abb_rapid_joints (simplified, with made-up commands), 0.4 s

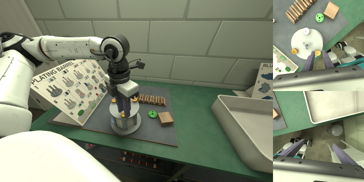R joints -12 130 27 103 -49 90 -153, 383 -348 290, 0 0 -100, 0 -100 0, 128. L joints 118 60 -100 129 -70 93 -125, 331 229 173, 0 0 -100, -22 -97 0, 34. Torso joints 368. Head 32 38. Camera 143 46 490, 67 42 -62, 53 -85 0
T_ROB_R: MoveAbsJ [-11.7,130.4,26.8,103.0,-49.2,90.5,-152.9], v10, fine, tool0;
T_ROB_R: g_MoveTo 128.0;
T_ROB_L: MoveAbsJ [118.4,59.8,-100.2,129.0,-69.9,92.7,-124.7], v10, fine, tool0;
T_ROB_L: g_MoveTo 33.9;
Set_torso [368.3];
Set_head [32.2,38.0];

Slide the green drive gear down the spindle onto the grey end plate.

T_ROB_R: MoveAbsJ [-11.6,130.4,26.8,102.9,-49.1,90.5,-152.9], v10, fine, tool0;
T_ROB_L: MoveAbsJ [118.9,44.6,-101.9,117.8,-67.9,88.7,-97.9], v200, fine, tool0;
T_ROB_L: g_MoveTo 75.6;
